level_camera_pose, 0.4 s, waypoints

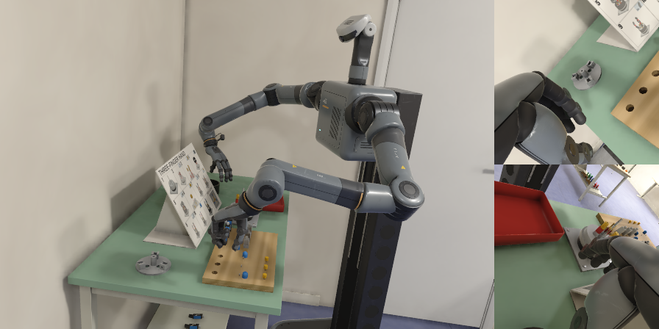R -79 571 1707, 2 100 -1, 59 -2 -81, 96, tips 17 -24 117, 30 117 117, 6 119 117, -19 119 114. L -9 506 951, 0 100 0, 90 0 -44, 23, tips 16 -27 124, 25 -67 125, 6 -66 125, -13 -40 67. Base. Camera 679, 2 29 96, 100 -8 0
R480643677502600499559498419096t500500500i500500500m500500500r500500500 L498627488500600500590500456023t500500500i500500500m500500500r500500500 B500500500

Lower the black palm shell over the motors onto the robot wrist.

R468645693500600500539500408096t501497498i501502498m500501500r500501498 Lr500500499
